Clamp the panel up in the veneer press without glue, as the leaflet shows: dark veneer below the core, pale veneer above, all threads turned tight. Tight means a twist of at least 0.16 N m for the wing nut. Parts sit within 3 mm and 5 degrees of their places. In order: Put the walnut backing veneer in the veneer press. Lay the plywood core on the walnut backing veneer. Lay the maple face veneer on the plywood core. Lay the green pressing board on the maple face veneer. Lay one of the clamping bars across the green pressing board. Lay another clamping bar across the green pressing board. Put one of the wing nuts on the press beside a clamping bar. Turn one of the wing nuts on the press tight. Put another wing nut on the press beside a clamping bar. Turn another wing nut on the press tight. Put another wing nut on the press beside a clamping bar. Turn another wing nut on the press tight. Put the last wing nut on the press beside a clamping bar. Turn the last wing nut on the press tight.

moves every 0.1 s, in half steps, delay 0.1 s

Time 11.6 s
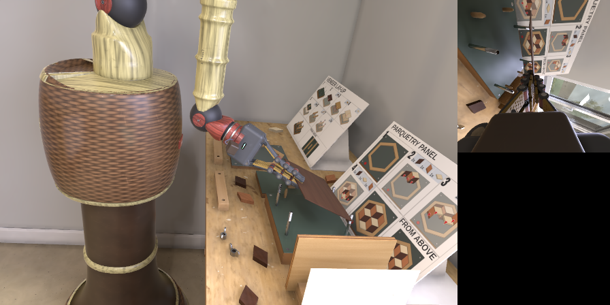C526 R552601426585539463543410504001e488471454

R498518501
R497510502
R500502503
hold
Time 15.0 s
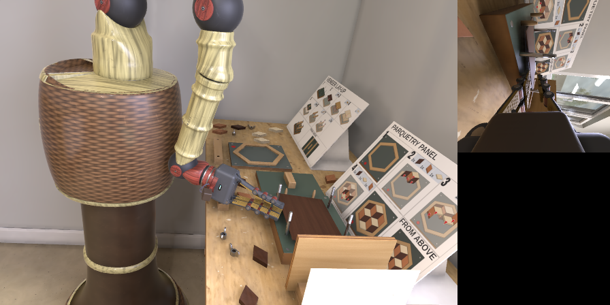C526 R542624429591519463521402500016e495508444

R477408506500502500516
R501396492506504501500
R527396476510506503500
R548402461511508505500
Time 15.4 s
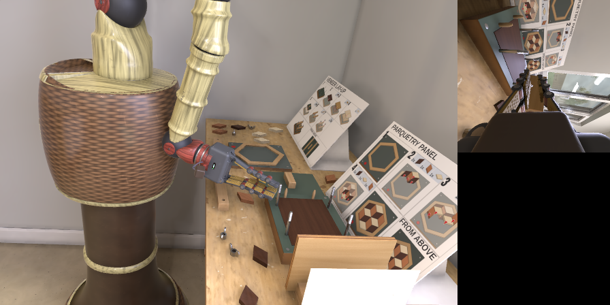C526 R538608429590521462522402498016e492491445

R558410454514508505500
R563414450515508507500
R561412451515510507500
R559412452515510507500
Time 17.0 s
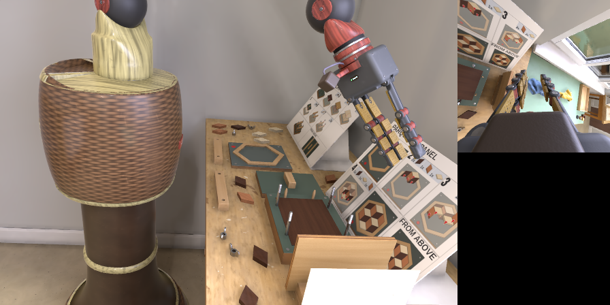C526 R584556380552578465531445423032e483432449

R483546463544528523500
R467564485541526520500
R455574503534524517500
R448576517527518513500
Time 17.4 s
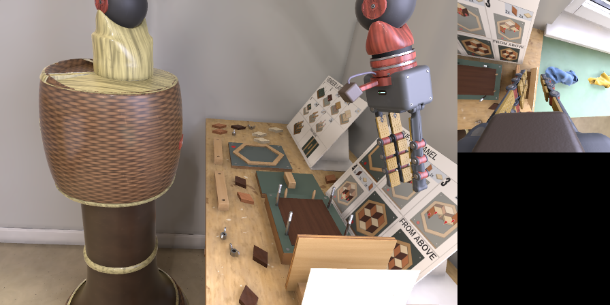C526 R582566372532593484520477405032e492440437

R450568523519512509500
R453558524515510507500
R460550519512508506500
R469538515508506504500
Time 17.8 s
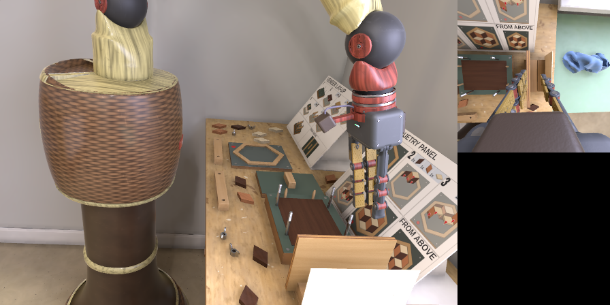C526 R572581375524597497511494401032e494446431

R479528512507504503500
R489514508504502502500
R491506504
hold
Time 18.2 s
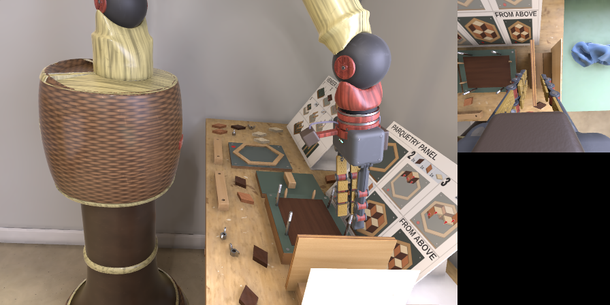C526 R568588378521598501507500400032e494449429

R495496504
hold
hold
hold
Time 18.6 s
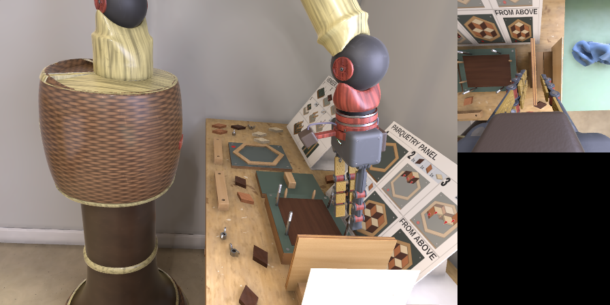C526 R567588378521598501507500400032e494449429

R501514502
R506530501
R508542504
R510544503
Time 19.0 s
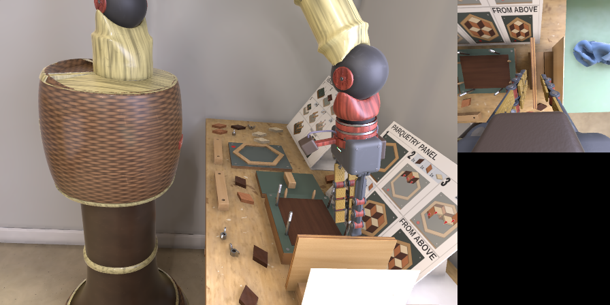C526 R568593378521598501507500400032e496452428

R508542504
R505538504
R505530504
R504524502
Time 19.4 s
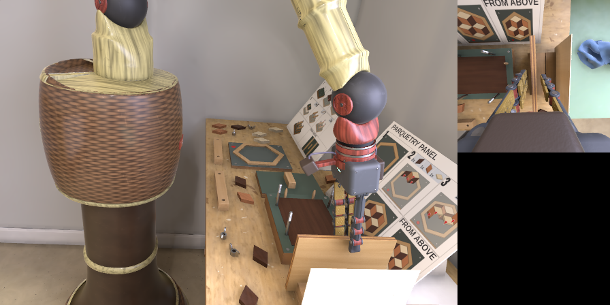C526 R570603378520598501507500400032e499459426

R501512502
hold
hold
R497494502500500500468
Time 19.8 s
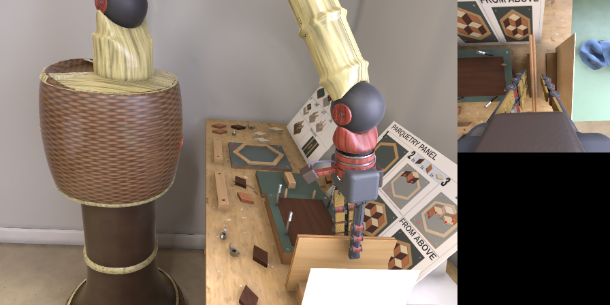C526 R571606378521598501507500400032e501461425

hold
hold
hold
hold
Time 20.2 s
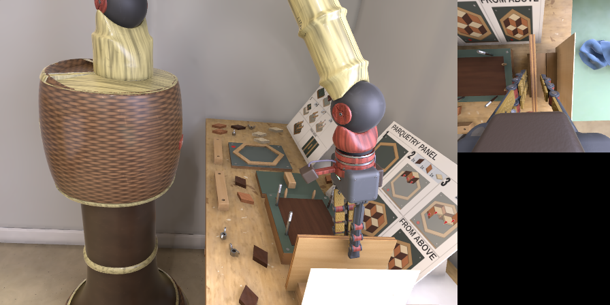C526 R571605378521598501507500400028e501461425

hold
hold
hold
hold
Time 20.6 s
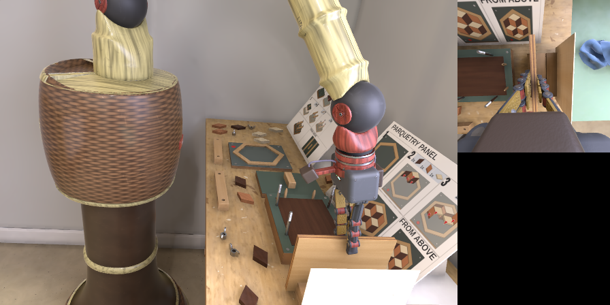C526 R571605378521598501507500400012e501461425

hold
hold
hold
R502470503
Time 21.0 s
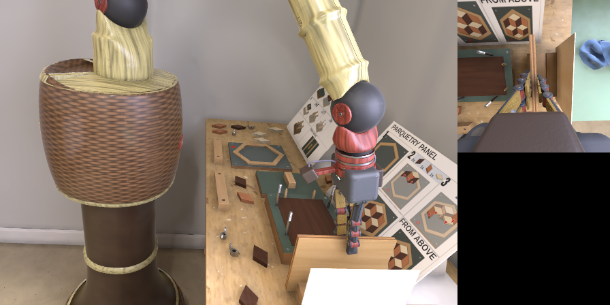C526 R571605378521598501507500400011e501461425

R507442503
R518410504
R523400508502502499500
R520406520509514491500
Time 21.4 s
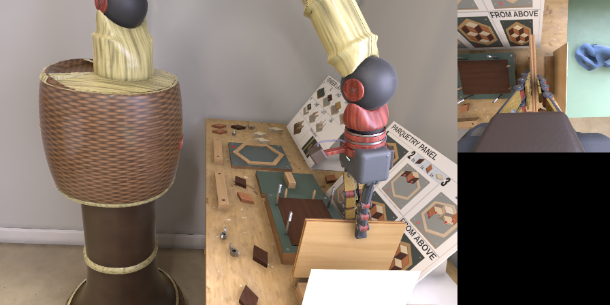C526 R573593378521598501507500400011e499456428

R507428537520526483500
R489462550526536479500
R477484551529540475500
R471498553529542475500
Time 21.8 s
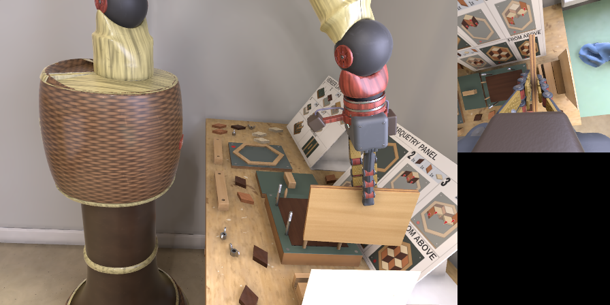C526 R575581386534594509487514402011e493446432

R470500554530542476500
R470502554530542476500e469498505
R470502554529542475500
R469504552529540475500
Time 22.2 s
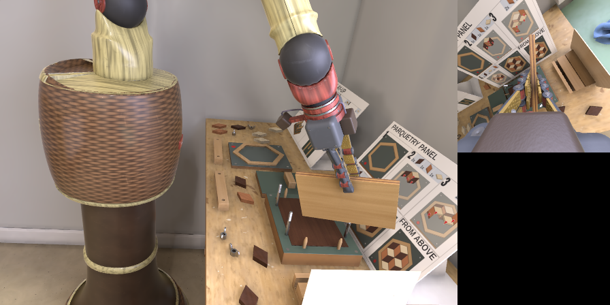C526 R569582397554583514463538415011e484443434

R469502552531540475500
R469502552531542475500
R469502552530542476500
R470502554529540475500
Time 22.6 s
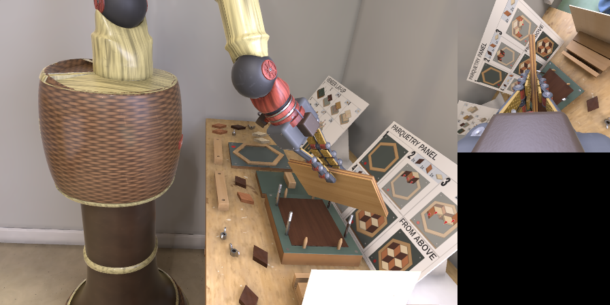C526 R563582407572569510450562439011e476445439

R471502553529540475500
R470504551530540476500
R472506550528540477500
R472520550527538476500
